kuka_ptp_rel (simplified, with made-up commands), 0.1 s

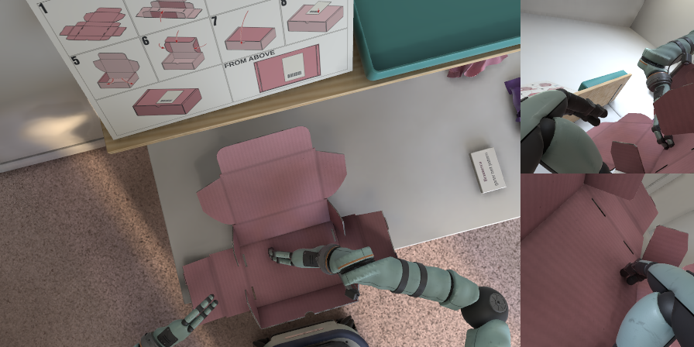R joints 65 39 -48 99 83 -72 1, 551 -25 -3, 20 -3 -98, 22 98 1, 81, tips 13 -31 89, 18 110 90, 4 110 91. L joints 16 33 13 110 131 -70 -45, 491 218 77, 38 -71 -59, -27 53 -81, 81, tips 10 15 101, 18 -89 104, 4 -90 105. Torso joints 131. Base. Camera 647 50 1184, 9 -2 -100, -25 -97 0

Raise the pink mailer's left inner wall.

R: PTP_REL {A1 0.05, A2 0.02, A3 0.01, A4 0.06, A5 0.02, A6 -0.05, A7 0.08}
L: PTP_REL {A1 2.87, A2 2.84, A3 -1.95, A4 2.72, A5 -4.13, A6 0.49, A7 7.12}
L: GRIP(74.6)
L: SET_thumb({thumb_x 1.1, thumb_y -1.0, thumb_z 1.0})
